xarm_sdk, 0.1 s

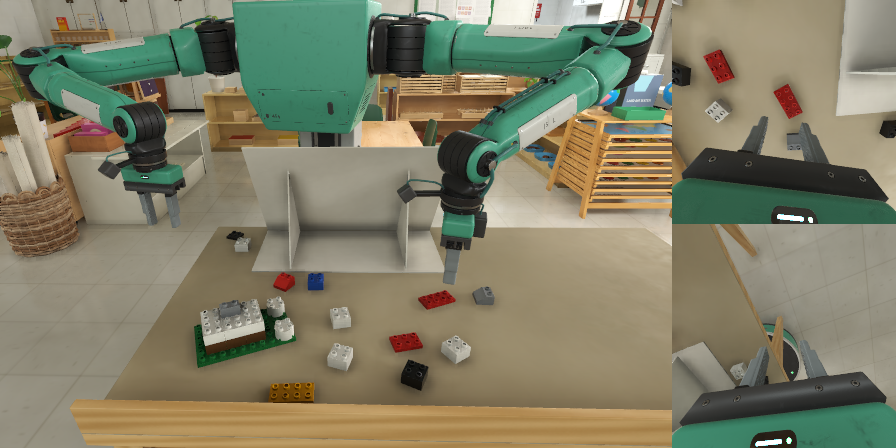R 451 -219 848, -1 0 -100, 4 -100 0, 46. L 459 381 821, 0 -1 -100, -100 5 0, 46. Base. Camera 1081 337 1211, -86 -23 -45, -25 97 -1
right.set_servo_cartesian([450.6, -218.7, 847.7, 180.0, 0.3, 2.2])
right.set_gripper_position(359)
left.set_servo_cartesian([458.7, 381.4, 821.2, -179.8, -0.6, -92.7])
left.set_gripper_position(359)
base.move(0.0, 0.0, 0.0)

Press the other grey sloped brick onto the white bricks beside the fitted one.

right.set_servo_cartesian([450.6, -218.8, 847.7, 180.0, 0.3, 2.2])
left.set_servo_cartesian([438.1, 426.2, 811.3, -179.9, -0.4, -86.1])
base.move(0.0, -0.1, 0.0)
